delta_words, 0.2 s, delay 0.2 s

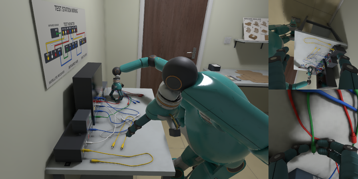R -121 610 1215, 0 97 -25, 83 -14 -54, 19, tips 0 -18 129, 12 17 130, -12 17 130. L 70 314 433, -12 90 41, -97 -1 -26, 126, tips 0 75 145, 12 -74 147, -12 -74 147. Base. Camera 613, 1 38 92, 100 -4 0

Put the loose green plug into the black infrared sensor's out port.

R right 2 down 5 away 2 tipaway 0 close 6t500504501i500497501m500495500 L right 0
